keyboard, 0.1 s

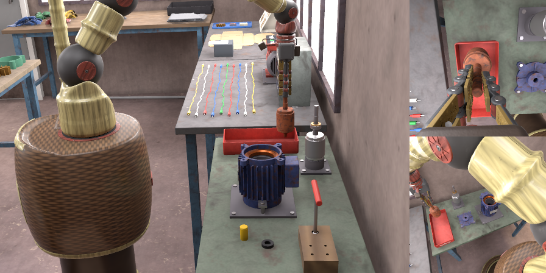R 255 580 1756, 0 100 0, -7 0 -100, 13. Base. Camera 796, -2 39 92, 100 5 0

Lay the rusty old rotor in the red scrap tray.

> f8 x13
